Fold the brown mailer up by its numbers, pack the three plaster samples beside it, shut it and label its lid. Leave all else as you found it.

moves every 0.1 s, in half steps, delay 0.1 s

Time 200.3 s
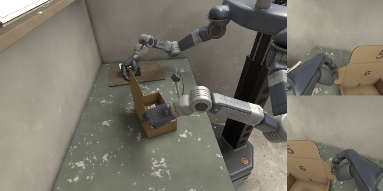C540 R471633445503577436401493486000t517544621i525555624m510556623r490540559l479539554e541636532 L494632374464576554587507548000t514456621i520445624m506444623r490458557l478459551e608626344

R542502492498530498500r500501498l500501498 L530506532500470498500
R544504483498532500500 L526508538500466500500
R546506475500534500500 L523508544502466500500e482512514
R546508469500534498500t505529483m496484492r499501499l500501499 L519508550502466500500e468508518
R546510461500532498500 L513510552502466500500i500519491r500499499e456508525
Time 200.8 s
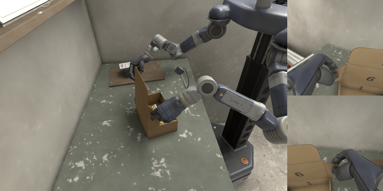C540 R479633446483577438402492517000t515545621i525555624m509557624r490541557l478541551e545642530 L501633379450576540569508572000t515456621i520443624m505445623r490458556l478458551e609630345

R540510460500532500500 L509512550502468500500
R534512458498530502500r500502499 L505512548502470500500t501469482i501522490m500511494
R532514460498524504500 L507514548500476502500
R534518466498518506500e496506466 L509516546500482506500t500470482i502521491m499512494
R536526476496510510500 L514522542500492512500
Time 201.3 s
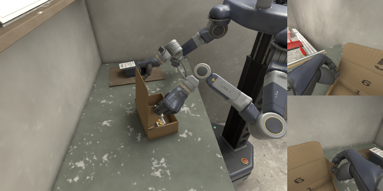C540 R486634441462575446413490548000t518544622i525559624m510556624r490543556l478542551e543644518 L504634386437575519541510591000t522456621i517440625m506446622r490457556l478458551e599632352

R538534484494502514500 L522530540500500516500e518530510
R542542492494496516500 L530538534498506520500t498475484i503526490m503510494
R542552496494492518500 L532544528496510522500
R538560502496488520500e581550547 L530548526494516522500
R534566506496484520500e589544555 L530550526492520522500
